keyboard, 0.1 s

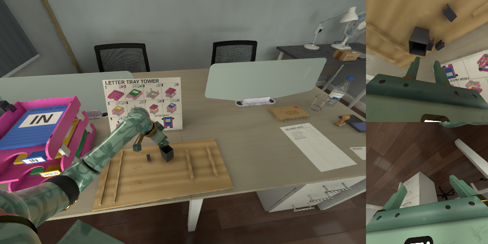R 345 679 -88, 14 91 39, -94 1 33, 110. L -92 539 437, 30 90 31, -69 -1 72, 36. Base. Head 20 44. Camera 1404, 0 69 72, 100 0 0

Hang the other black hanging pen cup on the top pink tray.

L> a1 f10 q1
